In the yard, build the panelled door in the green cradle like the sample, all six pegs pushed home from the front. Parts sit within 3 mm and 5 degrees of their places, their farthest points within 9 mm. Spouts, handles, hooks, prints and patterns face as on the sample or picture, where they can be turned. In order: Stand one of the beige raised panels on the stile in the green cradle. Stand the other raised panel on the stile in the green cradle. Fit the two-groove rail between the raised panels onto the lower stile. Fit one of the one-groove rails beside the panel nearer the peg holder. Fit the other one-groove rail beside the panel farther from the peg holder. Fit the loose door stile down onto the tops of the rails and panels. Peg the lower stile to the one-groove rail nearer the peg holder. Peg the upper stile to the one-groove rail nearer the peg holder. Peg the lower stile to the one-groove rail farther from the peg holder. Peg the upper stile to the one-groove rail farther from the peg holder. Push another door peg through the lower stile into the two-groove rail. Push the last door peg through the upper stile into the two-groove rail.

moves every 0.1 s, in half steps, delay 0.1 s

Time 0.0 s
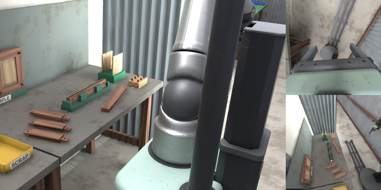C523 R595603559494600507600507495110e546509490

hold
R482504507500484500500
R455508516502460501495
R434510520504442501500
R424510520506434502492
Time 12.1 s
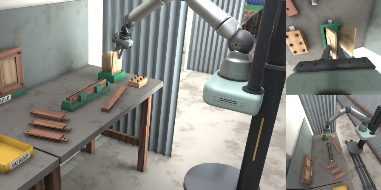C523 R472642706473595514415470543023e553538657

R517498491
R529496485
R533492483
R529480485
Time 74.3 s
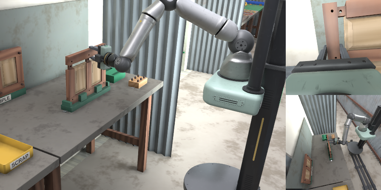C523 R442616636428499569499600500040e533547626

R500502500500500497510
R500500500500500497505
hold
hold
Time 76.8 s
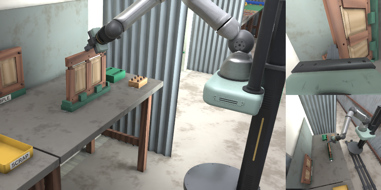C523 R439612629440556557541583461000e543534631

hold
R501524496
R501536496e491518508
R501546496
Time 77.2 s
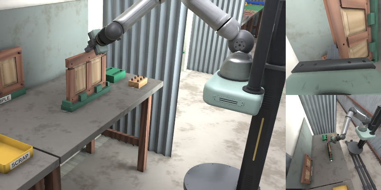C523 R439614629440556557540583462000e542535632

R500542500
R502536501
hold
hold
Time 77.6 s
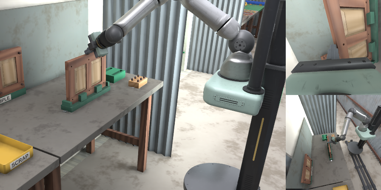C523 R439615629439554558539584462000e541536632

R503522500
R504508498495500494510
R513490493496500495508
R531480483496500495512
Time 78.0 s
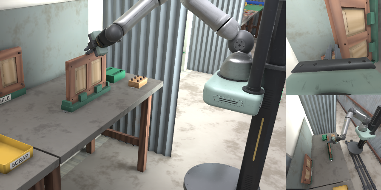C523 R440614628440556557541583461006e543534631

R546466477
R556466473498500499513e534456499
R546476477e527466501
R531486486
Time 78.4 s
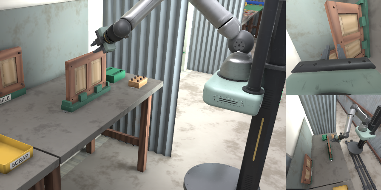C523 R450608623440557556542582461024e549525631

R515494494
R504498498
hold
hold
hold
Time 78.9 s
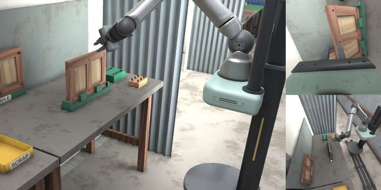C523 R452607622441557556542582461024e550524630

R508510509493506502500
R520520520485516506500
R535532537476528512500
R546546548467536517500
